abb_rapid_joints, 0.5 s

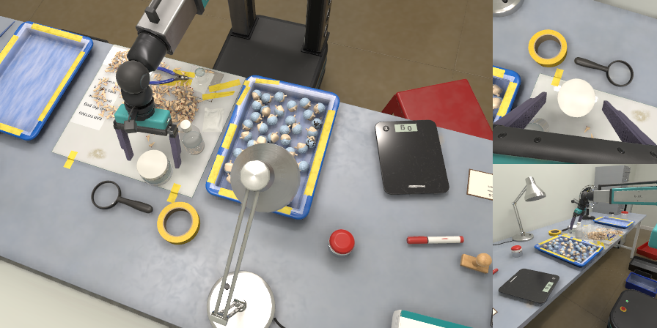R joints 5 86 113 5 -67 165, 767 -49 74, 33 4 -94, 14 -99 0, 128. Torso joints 606. Camera 1086 420 1078, -35 -20 -92, -34 94 -8
MoveAbsJ [5.5,85.5,113.4,4.7,-66.6,165.2], vmax, fine, tool0;
g_MoveTo 127.6;
Set_torso [606.5];

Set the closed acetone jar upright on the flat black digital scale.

MoveAbsJ [5.2,82.2,130.1,4.8,-63.2,165.2], vmax, fine, tool0;
